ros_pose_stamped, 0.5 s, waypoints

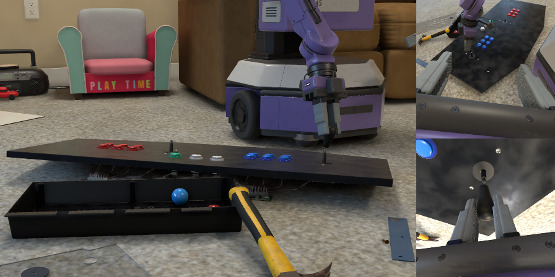R 511 -288 131, 36 -8 -93, -6 99 -11, 25. L 429 64 340, -7 -94 -32, -93 18 -33, 94. Camera 1527 -1069 389, -89 41 -22, 42 91 -1
right_pose: {position: {x: 0.5114, y: -0.2883, z: 0.1307}, orientation: {x: -0.042, y: 0.981, z: -0.049, w: 0.182}}
right_gripper: {position: 0.0250}
left_pose: {position: {x: 0.4294, y: 0.0637, z: 0.3397}, orientation: {x: 0.439, y: -0.685, z: 0.465, w: 0.350}}
left_gripper: {position: 0.0940}

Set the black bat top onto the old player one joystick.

right_pose: {position: {x: 0.5100, y: -0.2884, z: 0.1210}, orientation: {x: -0.041, y: 0.981, z: -0.043, w: 0.183}}
right_gripper: {position: 0.0000}
